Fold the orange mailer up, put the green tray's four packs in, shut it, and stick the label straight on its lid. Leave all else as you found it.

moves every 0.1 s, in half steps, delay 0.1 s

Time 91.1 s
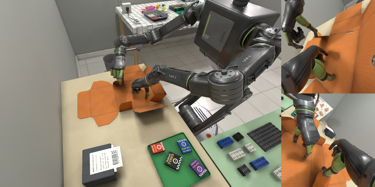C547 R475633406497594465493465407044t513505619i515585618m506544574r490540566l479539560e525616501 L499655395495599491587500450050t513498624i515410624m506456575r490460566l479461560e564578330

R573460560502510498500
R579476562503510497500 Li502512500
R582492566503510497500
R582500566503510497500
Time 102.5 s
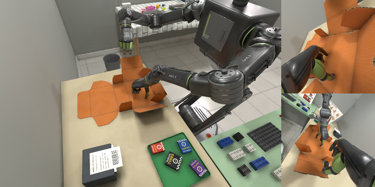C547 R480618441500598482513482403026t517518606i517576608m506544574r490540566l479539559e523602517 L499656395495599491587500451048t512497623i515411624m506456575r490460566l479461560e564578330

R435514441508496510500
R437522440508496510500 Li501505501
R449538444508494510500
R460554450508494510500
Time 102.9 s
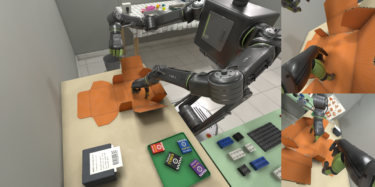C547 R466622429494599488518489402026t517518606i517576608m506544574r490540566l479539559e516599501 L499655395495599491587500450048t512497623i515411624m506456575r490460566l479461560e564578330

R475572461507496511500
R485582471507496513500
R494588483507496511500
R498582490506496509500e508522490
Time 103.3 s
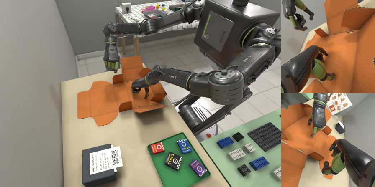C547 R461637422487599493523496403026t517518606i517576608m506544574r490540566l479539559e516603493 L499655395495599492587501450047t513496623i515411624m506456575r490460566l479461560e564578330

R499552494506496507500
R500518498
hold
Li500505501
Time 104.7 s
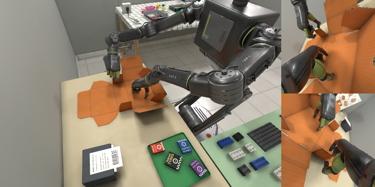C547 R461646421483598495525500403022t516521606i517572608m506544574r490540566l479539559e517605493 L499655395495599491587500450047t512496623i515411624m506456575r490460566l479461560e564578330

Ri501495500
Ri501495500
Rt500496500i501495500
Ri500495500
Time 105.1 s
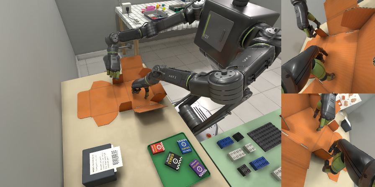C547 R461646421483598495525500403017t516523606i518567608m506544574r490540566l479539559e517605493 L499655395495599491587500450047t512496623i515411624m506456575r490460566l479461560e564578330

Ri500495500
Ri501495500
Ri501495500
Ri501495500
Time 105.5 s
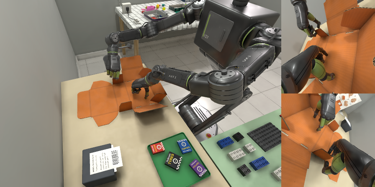C547 R461646421483598495525500403018t516519606i519560608m506544574r490540566l479539559e517605493 L499655395495599491587500450047t512496623i515411624m506456575r490460566l479461560e564578330

Ri500495500
Ri500495500
Ri500495500 Li502504501
Rt500501500i500498499
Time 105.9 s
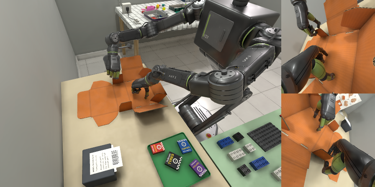C547 R461646421483598495525500403015t516519606i519554608m506543574r490540566l479539559e517605493 L499655395495599491587500450047t512496623i515411624m506456575r490460566l479461560e564578330

Rt500508499i501494496m500500498r500501498l500501499
Rt500504500i500498500m500500501r499500500l500501500
Rt501505500m500500501r500500501
Rt501504500r500500501l500500501 Li501504500
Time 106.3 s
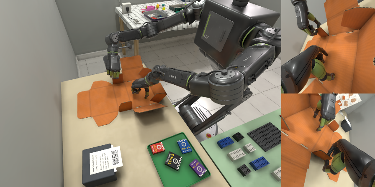C547 R461646421483598495525500403008t516524606i519551607m506543574r490540565l479540559e517605493 L499655395494599492587501450047t513496623i515411624m506456575r490460566l479461560e564578330

Rt501504500
Rt500505500
Rt500505500
Rt500505500 Li500504501
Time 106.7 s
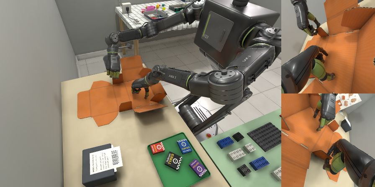C547 R461646421483598495525500403001t517531606i519551608m506543574r490540566l479539560e517605493 L499655395495599491587500451047t512496623i515411624m506456575r490460566l479461560e564578330

Rt500505500
Rt500505500
Rt500505500
Rt501503498i501496497
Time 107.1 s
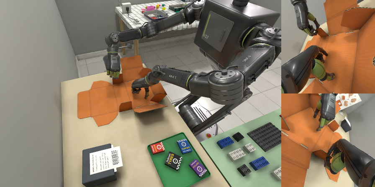C547 R461646421483598495525500403000t517536607i519552608m506543574r490540566l479539560e517605493 L499655395494599492587501450047t512495623i515411624m506456575r490460566l479461560e564578330

Rt501509494i502489493m500500497r500500498l500500498
Rt502515490i504484488r500500497
Rt502517489i504483487m500500497r500500497l501500497
Rm500500497r500500497
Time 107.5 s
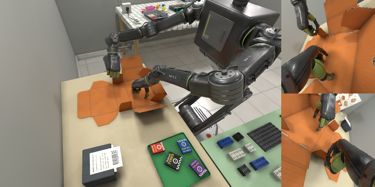C547 R461647421483599495525500403000t518537606i519551608m506543571r490540563l479539558e517605493 L499655395495599492587501450047t512495623i515411624m506456575r490460566l479461560e564578330

Ri504483487m500500497r500500497l501501498
Rm500500497r500500497l501500498
Rm500500497r500500497l500500498
Li501503500
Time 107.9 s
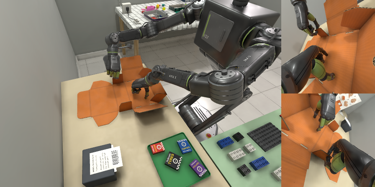C547 R461646421483598495525499403000t517537606i519551608m506543567r490540560l479540554e517605493 L499655395495599492587501450047t512495623i515411624m506456575r490460566l479461560e564578330

Rm500500497r500501497l500500498
hold
Rm500501497l500501498
hold
Rr499501499l500501499 Li501504501
hold
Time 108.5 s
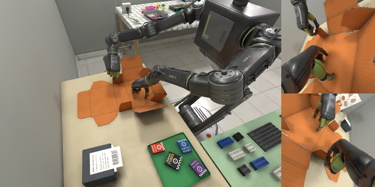C547 R461647421483598495525499403000t517537606i519551608m507544563r490542556l478541552e517605493 L499655395495599491587500450047t512495623i515410624m506456575r490460566l479461560e564578330

hold
R502496500r500502499l500501499
R506492501498502502500
R515488503497502507500
R524482505498500509500
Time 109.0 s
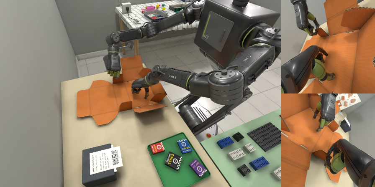C547 R463645421481598494524499403000t518537606i519551608m507544563r490543556l478542551e518606496 L499655395495600492587500450047t512495623i515411624m506456575r490460566l479461560e564578330

R533480509496500511500
R539482512497500513500
R546484512497500513500
R550490513497500513500
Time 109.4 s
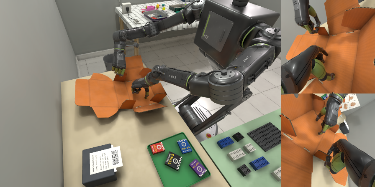C547 R469642423473596492524499403000t518537606i519551608m507544563r490543556l478542551e521608503 L499655395495600492587501450047t512496623i516411624m506456575r490460566l479461560e564578330

R552496513495500513500 Li499503500
R552504513495498513500
R548510512496498511500
R543516511496500511500
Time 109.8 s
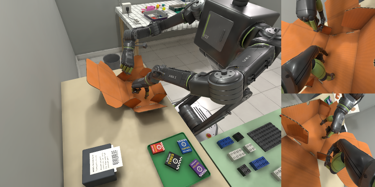C547 R478642426462592489525498403000t518537606i519551608m507544563r490543556l478542551e526611514 L499656396495600492587500450047t512496623i516411624m506456575r490460566l479461560e564578330

R539520508498500509500
R534522507498500509500 Li499503501
R526520505i504482485m500501500
R519518504500500502500
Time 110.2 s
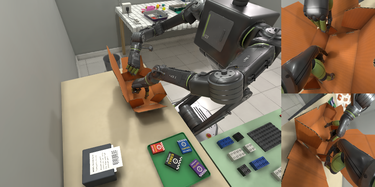C547 R485646428455588487524498403000t517537606i519551608m507545563r490543556l478542551e533614521 L499655396494600492586501450047t511495623i515411624m506456575r490460566l479461560e564578330

R513516501
R508516500
R502516500
R500518500
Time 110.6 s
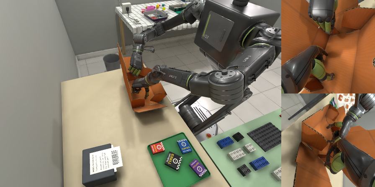C547 R487648428454588487524498403000t518537606i519551608m507545563r490543556l478542551e534615522 L500655396494599492586501450046t511495623i515410624m506456575r490460566l479461560e564578330

R498518498
hold
hold
R496516499 L502518489
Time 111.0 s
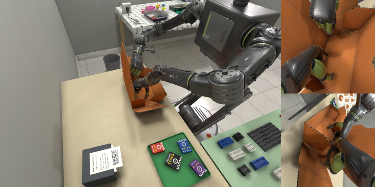C547 R487649428454588487524498403000t518537605i520551608m507545563r490543556l478542551e535616522 L500655396494599492586501450046t511494623i515410625m506456575r490460566l479461560e564578330

R496522499 L502504491500496500500i500504500
R494524499 L504474499507492515500
R496526501 L505444513517488529500
Ri503484488 L506424517518486537500t502506500i500498500e541526464
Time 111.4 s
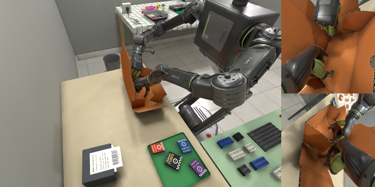C547 R486650428454588486524498403000t517536605i520550607m507545563r490543556l478542551e535616522 L500652396488599495588508453035t513485624i515414625m506456575r490460566l479461560e566579328

L504420518519484539500t501510500i500497500e537532473
L499422515519484539500t501510500e534540480
L494424512519484539500e528540488
L492424510519486539500e523538493
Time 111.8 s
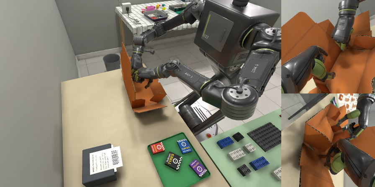C547 R486650428454588486524498403000t517536605i520550607m507545563r490543556l478542551e535616522 L499633400458590507585542469046t515495624i515411625m506456575r490460566l479461560e576588321

L490422510521486538500e516538500
L485424507519484539500e512540506
L476432503518486537500e503536514
L456458494512492524500e493518514
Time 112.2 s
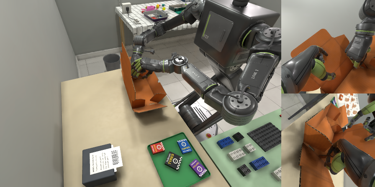C547 R486650428454588486524498403000t517536605i520550607m507545563r490543556l478542551e535616522 L495616402434574513572568485047t515496624i515411625m506456575r490460566l479461560e578596322

L437486485e484500512
L433502482e480492513
L439508483
L447514485500498500500
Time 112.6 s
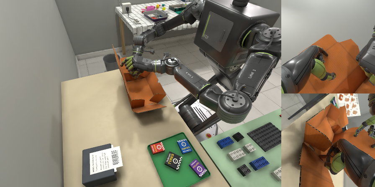C547 R486650428454588486524498403000t517536605i520550607m507545563r490543556l478542551e535616522 L482616399431571513570571487046t515496624i515413625m506456575r490460566l479461560e575595325

L462516486500496498500i500497499
L506510490499492488500i500496499
L552502496501484477500i499496499
L580500501500480471500e500474490
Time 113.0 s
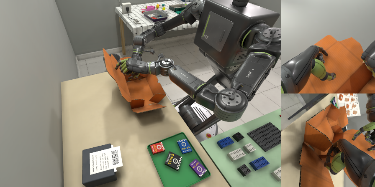C547 R486650428454588486524498403000t517536605i520550607m507545563r490543556l478542551e535616522 L483618397436576509576565492048t515496624i515409624m506456575r490460566l479461560e574594325

L584500500499480469500e496472493
L584500500499480469500e494480499
L584502502499480467500i500502501e489484505
L582502502499480467500e485484507
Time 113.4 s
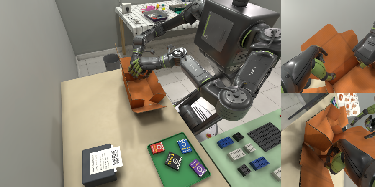C547 R486650428454588486524498403000t517536605i520550607m507545563r490543556l478542551e535616522 L501619396453588501588547504048t515496624i515409624m506456575r490460566l479461560e573590324

L576500501498482472500e484488510
L549498501498490482500
hold
L504500499499498496500
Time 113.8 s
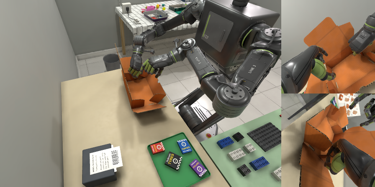C547 R486650428454588486524498403000t517536605i520550607m507545563r490543556l478542551e535616522 L512619396465594497593535511047t515496624i515411624m506456575r490460566l479461560e571588326

hold
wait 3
L500498500
L500498502
hold
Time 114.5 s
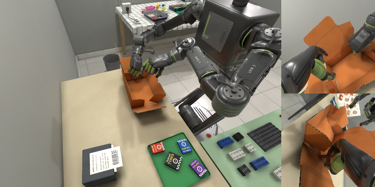C547 R486650428454588486524498403000t517536605i520550607m507545563r490543556l478542551e535616522 L512619396466594496593534511047t515496624i515411624m506456575r490460566l479461560e571588326

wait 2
Lt500502500i500498500
Lt498511499i501487497m499496512r500500506l500501501
Lt498524495i503475492m498476533r498493527l500501515
Lt501533487i506466485m498436537r496456547l497481540
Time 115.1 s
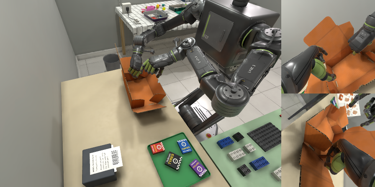C547 R486650428454588486524498403000t517536605i520550607m507545563r490543556l478542551e535616522 L512619396466594496593534511059t514503623i515402623m505455583r490460570l479462561e570588326

Lt501528484i505477488m499422519r498422534l492438538
Li503485490m500444500r500422508l490419509
Lt500506494m500476494r498454491l491439486
Lm500491496r500485493l498472480
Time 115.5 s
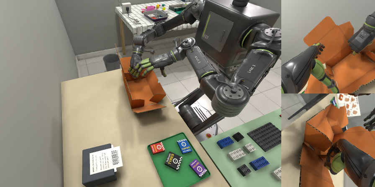C547 R486650428454588486524498403000t517536605i520550607m507545563r490543556l478542551e535616522 L512619396466594496593534511096t514535607i521372608m504376611r488380610l470391599e570588326

Lt501501499m500495497r499493496
L513508503499496504500t500493507i500512510m500510509r500509508l504511510
L536524513497490513500t500488509r500509509l503511511
L549540520496486517500t500488508i500512509m500512509r500511509l502511510
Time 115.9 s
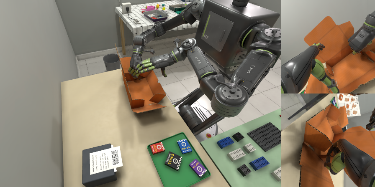C547 R486650428454588486524498403000t517536605i520550607m507545563r490543556l478542551e535616522 L514620397464593495592536513096t515533611i521376612m504376615r488376610l471383593e570589326

L549546520496484519500t500491506i500508506l501505504
L538552516494484520500t500495503i500505503m500505503r500506504e489550541
L523560509494484520500t500497502i500505503m500504503r500505503e492546539
L497556503494484518500t500497502
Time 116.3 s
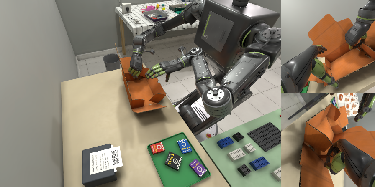C547 R486650428454588486524498403000t517536605i520550607m507545563r490543556l478542551e535616522 L523632400450586486582552523096t515521618i521387620m504387622r488386618l472391599e568602336

L470546494496484517500i500502501
L459526489498488509500t500493502i500508503m500505501
L462506488503494493500t500500499i501500500m500501500
L466494485508498482500t500501500m500499500
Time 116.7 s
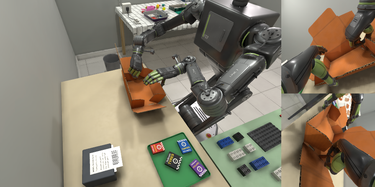C547 R486650428454588486524498403000t517536605i520550607m507545563r490543556l478542551e535616522 L517638399446582480577558529096t515516621i521393623m504391623r488388619l472391599e568607339

L467490479509500475500t500502500i500496499e501472477
L466492469510500473500e506468470
L468498460510500473500e514470462
L480500457510500479500e520476463
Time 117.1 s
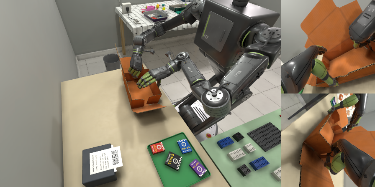C547 R486650428454588486524498403000t517536605i520550607m507545563r490543556l478542551e535616522 L510638393464592486586538533096t515518620i521389622m504388623r488388619l472391599e569601333

L495500460507500486500t500498501
L504502462504500491500
L506504464504500491500
L504502472504500489500t499497500
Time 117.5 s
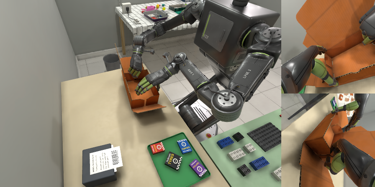C547 R486650428454588486524498403000t517536605i520550607m507545563r490543556l478542551e535616522 L510638385473596490589529535096t516518620i521389622m504388623r488388619l472391599e574598326

L499500486507500484500
L497498495507500484500
hold
hold
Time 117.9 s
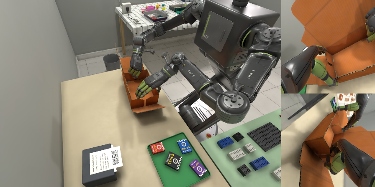C547 R486650428454588486524498403000t517536605i520550607m507545563r490543556l478542551e535616522 L510639383482598494592519535096t515516620i521389622m504388623r488388619l472391599e575596325

hold
L497508497503500493500
L494516493505502487500t500500501
L494522493504502489500
